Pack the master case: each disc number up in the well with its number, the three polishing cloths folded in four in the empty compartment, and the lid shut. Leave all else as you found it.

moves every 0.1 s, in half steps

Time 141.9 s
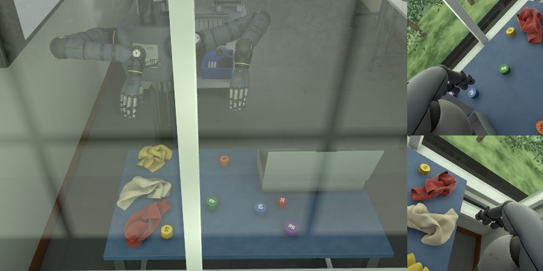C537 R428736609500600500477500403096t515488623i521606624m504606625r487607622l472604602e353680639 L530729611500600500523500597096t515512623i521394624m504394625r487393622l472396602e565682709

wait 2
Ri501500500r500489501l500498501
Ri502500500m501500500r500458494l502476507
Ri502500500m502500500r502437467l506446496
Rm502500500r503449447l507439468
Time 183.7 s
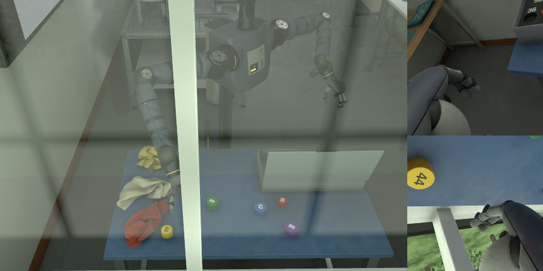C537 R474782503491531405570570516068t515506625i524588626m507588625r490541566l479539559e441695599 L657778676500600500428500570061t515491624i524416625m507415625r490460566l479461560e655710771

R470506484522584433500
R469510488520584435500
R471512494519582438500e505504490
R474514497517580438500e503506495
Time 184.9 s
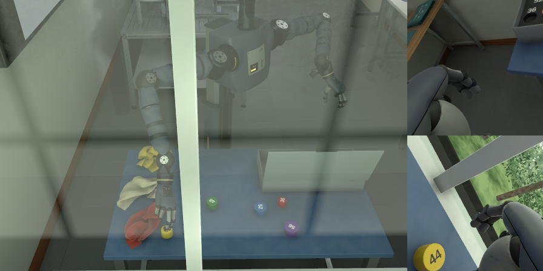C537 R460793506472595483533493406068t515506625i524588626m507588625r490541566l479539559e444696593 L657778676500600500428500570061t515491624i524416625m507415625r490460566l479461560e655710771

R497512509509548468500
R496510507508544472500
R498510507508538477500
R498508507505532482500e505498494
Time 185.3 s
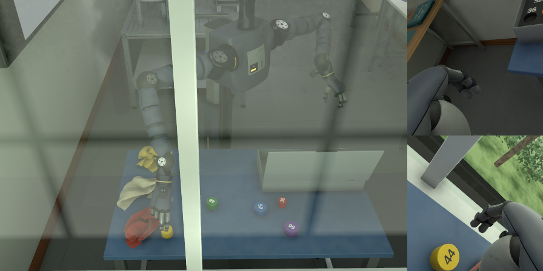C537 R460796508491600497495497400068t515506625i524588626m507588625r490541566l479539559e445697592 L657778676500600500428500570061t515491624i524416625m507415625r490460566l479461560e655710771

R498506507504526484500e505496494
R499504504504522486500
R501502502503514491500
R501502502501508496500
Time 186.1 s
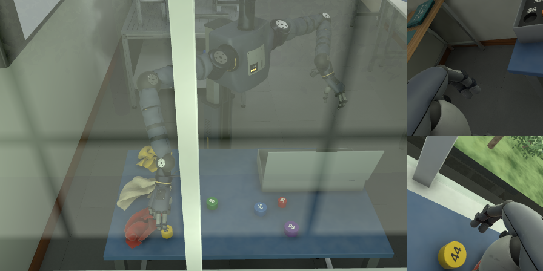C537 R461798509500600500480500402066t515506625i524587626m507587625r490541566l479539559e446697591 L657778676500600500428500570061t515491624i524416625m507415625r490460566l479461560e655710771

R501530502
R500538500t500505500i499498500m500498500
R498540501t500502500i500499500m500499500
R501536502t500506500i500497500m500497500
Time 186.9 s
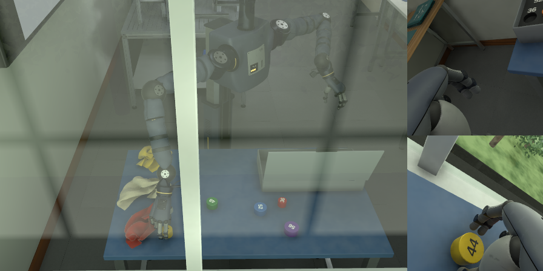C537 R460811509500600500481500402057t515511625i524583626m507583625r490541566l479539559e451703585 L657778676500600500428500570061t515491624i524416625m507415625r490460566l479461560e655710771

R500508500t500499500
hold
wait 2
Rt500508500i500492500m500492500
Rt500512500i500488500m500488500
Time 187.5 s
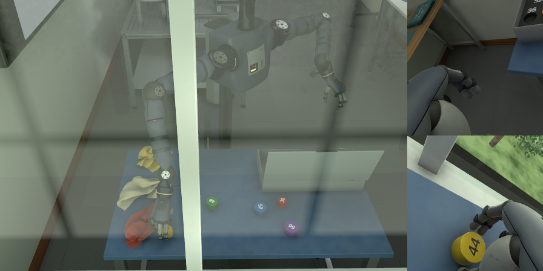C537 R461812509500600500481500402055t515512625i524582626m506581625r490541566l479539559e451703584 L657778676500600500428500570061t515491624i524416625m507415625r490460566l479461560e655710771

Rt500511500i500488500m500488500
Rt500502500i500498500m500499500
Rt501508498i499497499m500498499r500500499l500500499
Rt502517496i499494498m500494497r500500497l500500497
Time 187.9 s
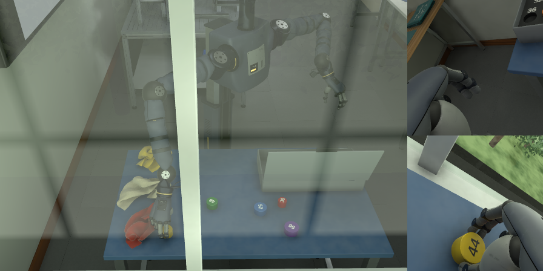C537 R461812509500600500481500402040t515519625i524574626m507574625r490541566l479539559e451703584 L657778676500600500428500570061t515491624i524416625m507415625r490460566l479461560e655710771

Rt502521495i499490498m499491497
Rt501519496r500500497
Rt501520495i499488497m500489497r500500497l501501498
Rl501501498
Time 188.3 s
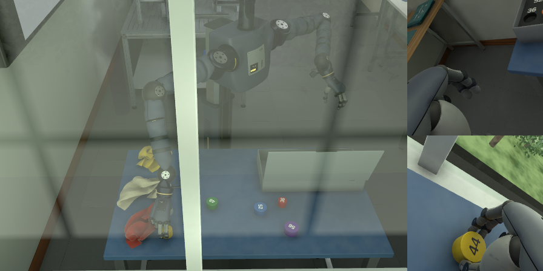C537 R461812509500600500481500402037t515521624i524573625m506573625r490541562l479540556e451703584 L657778676500600500428500570061t515491624i524416625m507415625r490460566l479461560e655710771

Rr500500497l501501498
Ri499489498l500500498
Rr500501497l500500498
R500494500
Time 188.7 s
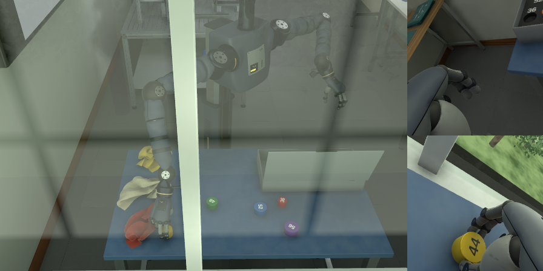C537 R461812509500600500481500402037t515521624i524573625m507573625r490541558l479540553e451703584 L657778676500600500428500570061t515491624i524416625m507415625r490460566l479461560e655710771

R500488500i498489498r500501498l500501498
R498478501
R498468501t502521495r499501498
R504460505
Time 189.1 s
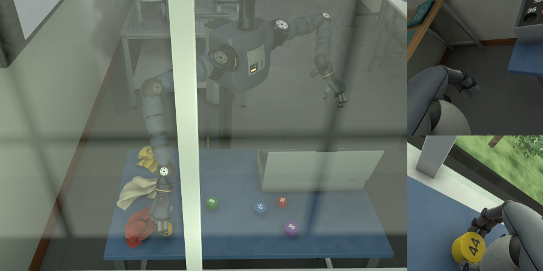C537 R460807509500600500481500402037t515521624i524573625m507573625r490542556l479541551e449701586 L657778676500600500428500570061t515491624i524416625m507415625r490460566l479461560e655710771

R513456515500498500500
R521456527500496500500
R530460539502494499500
R540468551502490499500
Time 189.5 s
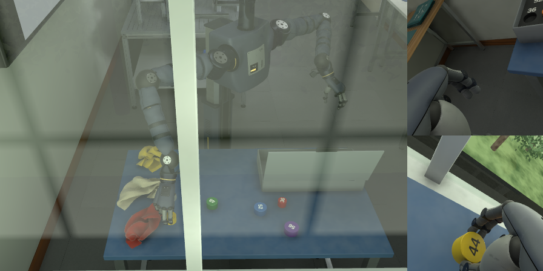C537 R466798516500600500484500401037t515521624i524573625m507573625r490542556l478541551e445695593 L657778676500600500428500570061t515491624i524416625m507415625r490460566l479461560e655710771

R548476563500488500500
R556478567500488500500
R557480571500488500500e478490538
R557482571501488498500
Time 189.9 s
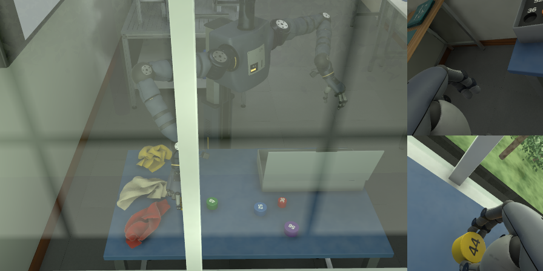C537 R477793531499600499493499400037t515521624i524573625m507573625r490542556l478541551e440692600 L657778676500600500428500570061t515491624i524416625m507415625r490460566l479461560e655710771

R560482568501488498500
R561484563502488499500
R566486560500486500500
R571490554500484500500
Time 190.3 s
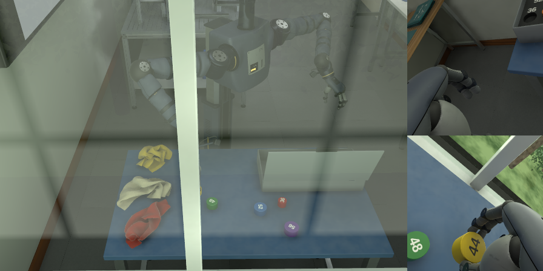C537 R491790544500600499503499400037t515521624i524573625m507573625r490542556l478541551e438691605 L657778676500600500428500570061t515491624i524416625m507415625r490460566l479461560e655710771

R574492551502484499500
R577494548502482499500
R580496545500482500500
R582496544500482500500
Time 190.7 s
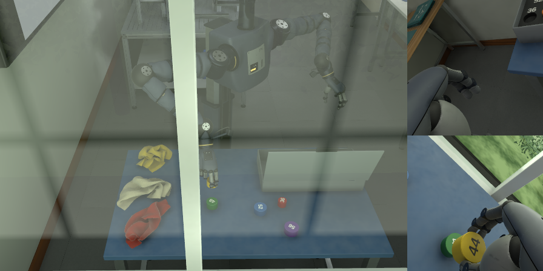C537 R508788555500600500516500401037t515521624i524573625m507573625r490542556l478541551e440693600 L657778676500600500428500570061t515491624i524416625m507415625r490460566l479461560e655710771

R582496544502482499500
R580498545502482499500
R580498545500482500500
R582496544500482500500
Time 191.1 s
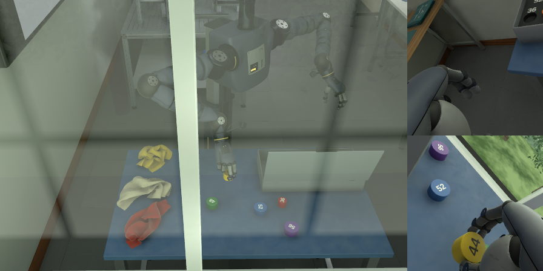C537 R525788565500600500529500404037t515521624i524573625m507572625r490542556l478541551e446698590 L657778676500600500428500570061t515491624i524416625m507415625r490460566l479461560e655710771

R582496544500482500500
R582496542500482500500
R581498540502482499500
R582498538502482499500
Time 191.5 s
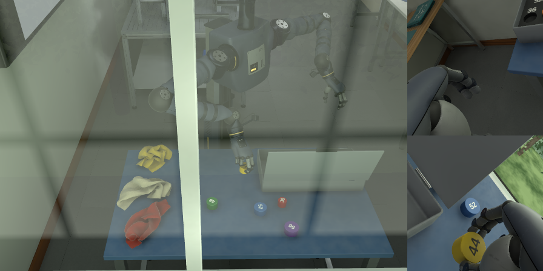C537 R540787573500600500540500408037t515521624i524573625m507572625r490542556l478541551e458707578 L657778676500600500428500570061t515491624i524416625m507415625r490460566l479461560e655710771

R585498533499482498500
R586498530499482498500e586536451
R587498526500484500500
R589498523500482500500
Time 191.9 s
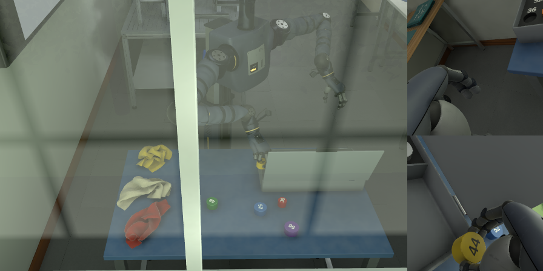C537 R561787580500600500553500415037t515521624i524573625m507572625r490542556l478541551e475715568 L657778676500600500428500570061t515491624i524416625m507415625r490460566l479461560e655710771

R589500523500482500500
R589500523500482500500
R589500523500484500500e592518479
R586498522500486500500e589512484
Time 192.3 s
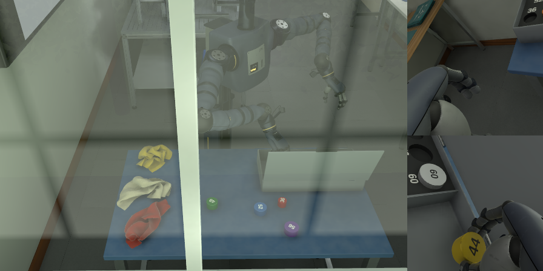C537 R580787585500600500563500422037t515521624i524573625m507572625r490542556l478541551e495721562 L657778676500600500428500570061t515491624i524416625m507415625r490460566l479461560e655710771

R582498523499486498500e585510491
R578500523499488498500
R572500524500492500500
R570500523500496500500
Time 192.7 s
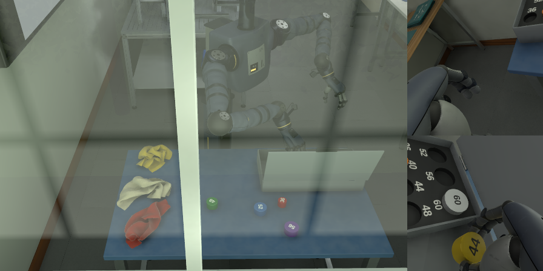C537 R597787590500600500569500427037t515521624i524573625m507572625r490542556l478541551e513723561 L657778676500600500428500570061t515491624i524416625m507415625r490460566l479461560e655710771

R566500524500496500500
R564500525
R564500525499498498500e569504513
R564500525
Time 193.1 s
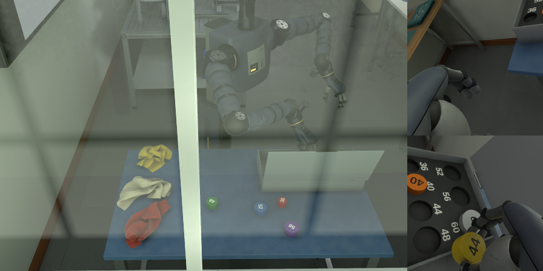C537 R611787596500600500570500429037t515521624i524573625m507572625r490542556l478541551e528726564 L657778676500600500428500570061t515491624i524416625m507415625r490460566l479461560e655710771

R566500524499498498500
R564502525
R563500523500498500500
R559500522
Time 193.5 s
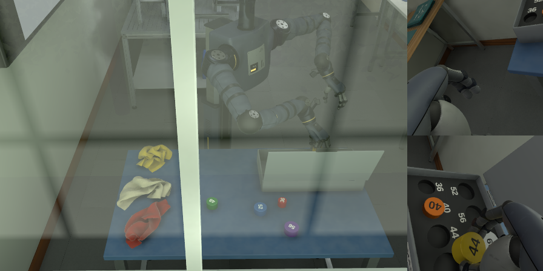C537 R625788601500600500571500430037t515521624i524573625m507572625r490542556l478541551e542728569 L657778676500600500428500570061t515491624i524416625m507415625r490460566l479461560e655710771

R550500520500498500500e548496521
R538500516e536494516
R528498510499498498500t503521495m499490498r500501500l500501500e522500512
R516500506
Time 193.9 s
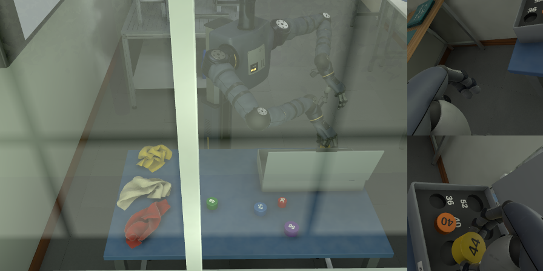C537 R632788604500600500572500430037t515521624i524573625m507572625r490542556l478541551e550727573 L657778676500600500428500570061t515491624i524416625m507415625r490460566l479461560e655710771

R507500502
hold
hold
R498504501
R500508500
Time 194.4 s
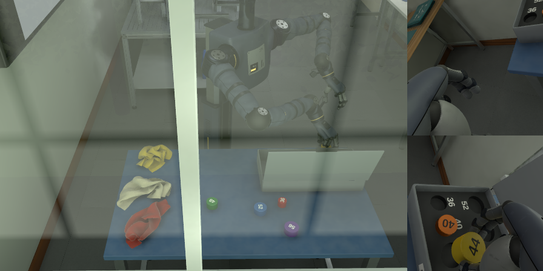C537 R633788604500600500572500431037t516521624i524573625m506572625r490543556l478542551e550728573 L657778676500600500428500570061t515491624i524416625m507415625r490460566l479461560e655710771

R500514500
R498518501
R498524499
R499526498
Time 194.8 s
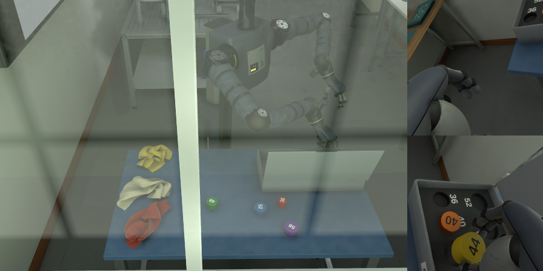C537 R633791604500600500572500431037t516521624i524573625m506572625r490543556l478542551e550730574 L657778676500600500428500570061t515491624i524416625m507415625r490460566l479461560e655710771

R500524500
R500520500
R499516498
R500512500
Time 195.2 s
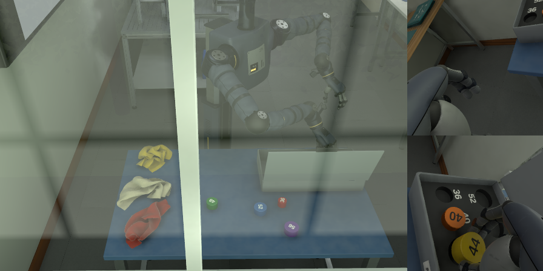C537 R633797604500600500572500431037t516521624i524573625m506572625r490543556l478542551e550733575 L657778676500600500428500570061t515491624i524416625m507415625r490460566l479461560e655710771

Rt501521495m500490497
hold
hold
R498502501
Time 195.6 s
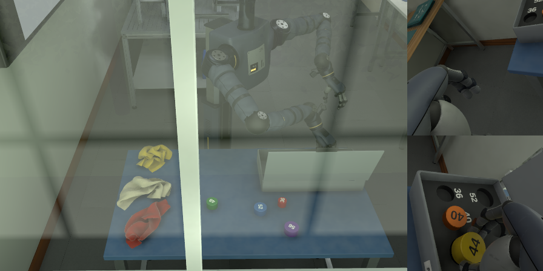C537 R633798604500600500572500430037t515521624i524573625m506572625r490543556l478542551e550733575 L657778676500600500428500570061t515491624i524416625m507415625r490460566l479461560e655710771

R498506499
R498508499
R500506500
R500506500
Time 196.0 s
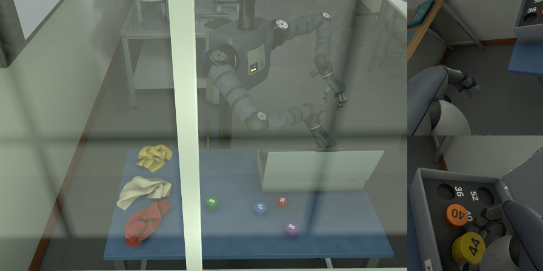C537 R633799604500600500572500431037t515521624i524573625m506572625r490543556l478542551e550734575 L657778676500600500428500570061t515491624i524416625m507415625r490460566l479461560e655710771

R500506500
R500506500
R498508501e502498499
R498508501
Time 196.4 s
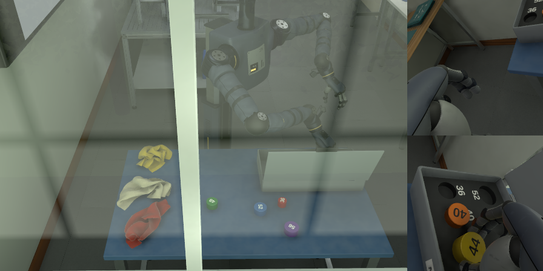C537 R633801604500600500572500431037t515521624i524573625m506572625r490543556l478542551e550734576 L657778676500600500428500570061t515491624i524416625m507415625r490460566l479461560e655710771

R498506501
R498506501
R498506501
hold
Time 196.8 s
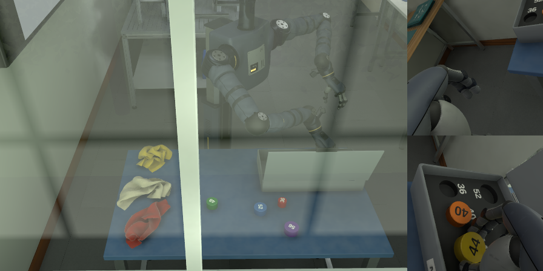C537 R633802604500600500572500430037t515521624i524573625m506572625r490543556l478542551e550735576 L657778676500600500428500570061t515491624i524416625m507415625r490460566l479461560e655710771

R498502501
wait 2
Rt500516497i499492499m500492498
Rt500505499i500497499m500497499
Rt500499500i500501500m500501500
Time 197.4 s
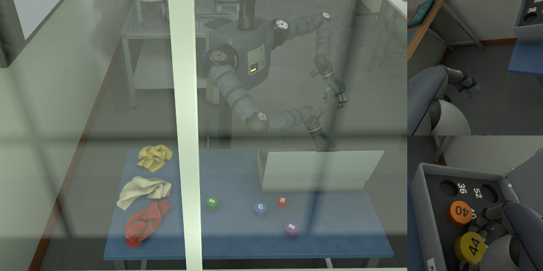C537 R633802604500600500572500430038t515520624i524574625m506573625r490543556l478542551e550735576 L657778676500600500428500570061t515491624i524416625m507415625r490460566l479461560e655710771

Rt500498500i500502500m500502500
Rt500497500i500503500m500503500
Rt500497500
Ri500502500m500502500
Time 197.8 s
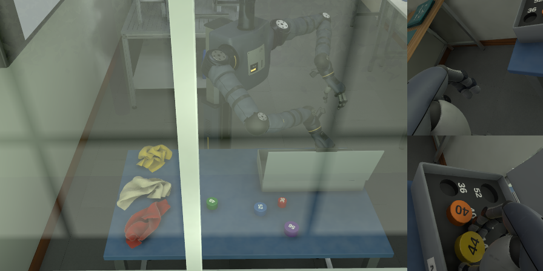C537 R633802604500600500572500431045t515516624i524577625m506576625r490543556l478542551e550735576 L657778676500600500428500570061t515491624i524416625m507415625r490460566l479461560e655710771

Rm500502500
Ri499500500
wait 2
R500494500
R500486500i501500500
R500478500r500499502l500499501
